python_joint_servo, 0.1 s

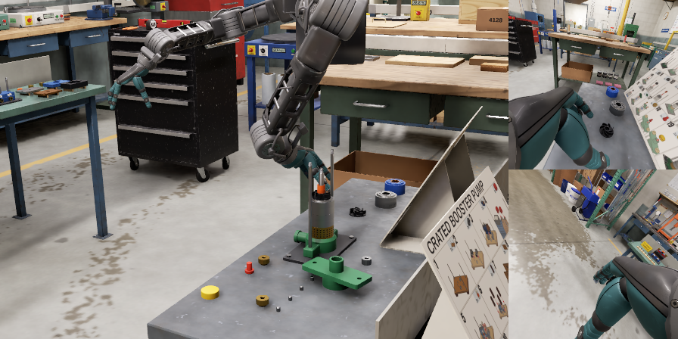R joints 67 44 -79 99 -138 67 -119, 612 -174 208, 0 0 -100, 100 0 0, 96, tips 15 -12 123, 21 106 124, 4 106 125, -13 107 122. L joints 2 100 -64 122 118 -64 -86, 45 385 112, -65 11 -75, 17 98 0, 46, tips 15 -5 125, 15 -89 126, 6 -44 74, -10 -40 66. Torso joints 388. Base. Camera 277 2028 663, -3 -95 -30, -100 4 -2
right.servo_j([1.175, 0.774, -1.384, 1.729, -2.417, 1.164, -2.076])
right.gripper.move(0.096)
right.move_thumb(0.015, -0.012, 0.123)
right.move_index(0.021, 0.106, 0.124)
right.move_middle(0.004, 0.106, 0.125)
right.move_ring(-0.013, 0.107, 0.122)
left.servo_j([0.037, 1.740, -1.119, 2.127, 2.059, -1.113, -1.500])
left.gripper.move(0.046)
left.move_thumb(0.015, -0.005, 0.125)
left.move_index(0.015, -0.089, 0.126)
left.move_middle(0.006, -0.044, 0.074)
left.move_ring(-0.010, -0.040, 0.066)
torso.move(0.388)
base.move(0.000, 0.000, 0.000)

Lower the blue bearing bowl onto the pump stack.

left.servo_j([-0.015, 1.703, -1.189, 2.181, 2.047, -0.952, -1.426])
left.move_index(0.016, -0.089, 0.126)
